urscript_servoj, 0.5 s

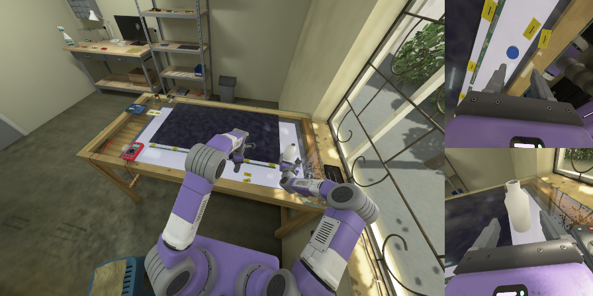R joints 24 56 15 101 -3 -57 148, 675 -260 75, 97 -13 -21, -14 -99 0, 84. L joints -30 51 -24 80 -1 56 126, 533 52 101, 0 0 -100, -93 -37 0, 52. Torso joints 272. Camera 46 17 808, 63 15 -76, 23 -97 0
servoj([0.4213, 0.9825, 0.2609, 1.7558, -0.0453, -0.9884, 2.5906]) # right
rq_move(28) # right
servoj([-0.5289, 0.8957, -0.4244, 1.3922, -0.0178, 0.9838, 2.1986]) # left
rq_move(114) # left
set_torso([0.272])

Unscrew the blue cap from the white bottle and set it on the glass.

servoj([0.4450, 0.8884, 0.2776, 1.9485, -0.0357, -1.0861, 2.5854]) # right
servoj([-0.5398, 0.8733, -0.4293, 1.4100, -0.0218, 0.9929, 2.2009]) # left
